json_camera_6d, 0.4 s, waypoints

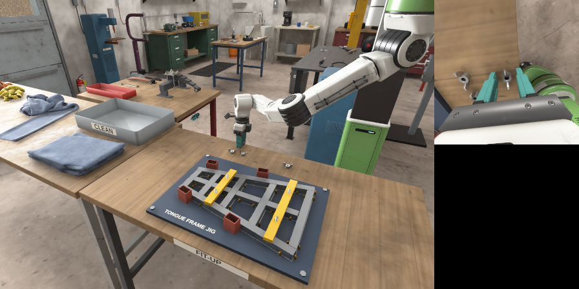R 123 -6 1292, 1 87 50, 44 -45 78, 41. Base. Camera 658, -1 -87 -50
{"arm": {"position": [0.123, -0.006, 1.292], "rotation": [-0.900, -0.207, 0.383, 0.435, -0.454, 0.778], "gripper": 0.041}, "base": [0.000, 0.000, 0.000]}

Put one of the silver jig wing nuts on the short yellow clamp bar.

{"arm": {"position": [0.124, -0.005, 1.293], "rotation": [-0.900, -0.208, 0.382, 0.435, -0.454, 0.777], "gripper": 0.001}, "base": [0.000, 0.000, 0.000]}
